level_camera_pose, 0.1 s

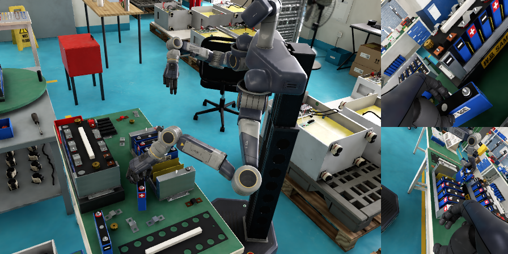R -47 729 1452, 0 100 0, -5 0 -100, 35, tips 15 22 125, 24 71 126, 6 72 125, -10 40 66, -22 39 60. L -150 833 878, -1 100 0, 98 1 21, 24, tips 15 -26 124, 24 -64 126, 6 -65 126, -10 -40 61, -21 -40 55. Base. Camera 962, 3 55 83, 100 -6 0
R488682613500600500495500400035t500500500i500500500m500500500r500500500l500500500 L463708470499600500598501521024t500500500i500500500m500500500r500500500l500500500 B500500500

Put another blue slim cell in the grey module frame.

Ri500501500r500500499 L463704470498600500598502521009t503467488i497518493m499517493r500500497l501500499
